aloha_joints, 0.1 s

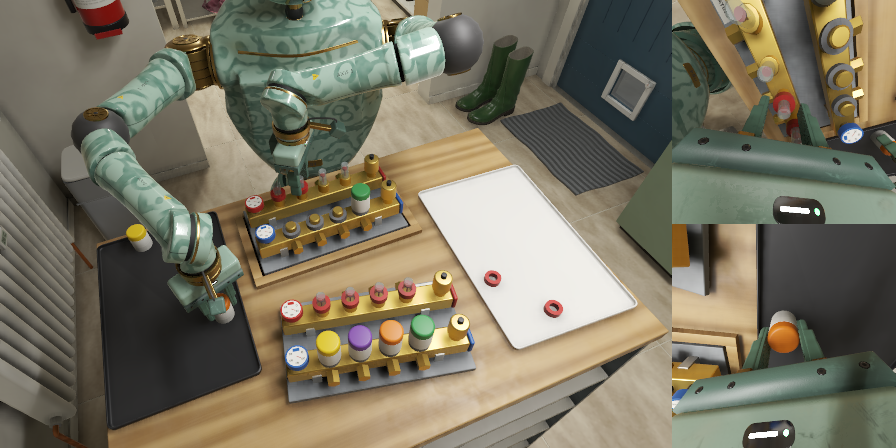R joints 114 27 -104 70 -110 102 -26, 627 -189 37, 0 0 -100, 58 -81 0, 37. L joints 133 8 -102 108 143 -90 11, 391 -25 103, 0 0 -100, 95 -33 0, 40. Torso joints 216. Base. Camera 1056 15 767, -63 3 -78, 10 99 -4
[2.325, 0.144, -1.774, 1.888, 2.492, -1.569, 0.192, 0.37, 1.989, 0.471, -1.813, 1.229, -1.923, 1.783, -0.448, 0.33, 0.216, 0.000, 0.000, 0.000]

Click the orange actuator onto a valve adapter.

[2.388, 0.178, -1.742, 1.852, 2.601, -1.646, 0.166, 0.37, 2.016, 0.470, -1.813, 1.231, -1.917, 1.809, -0.457, 0.24, 0.216, 0.000, 0.000, 0.000]
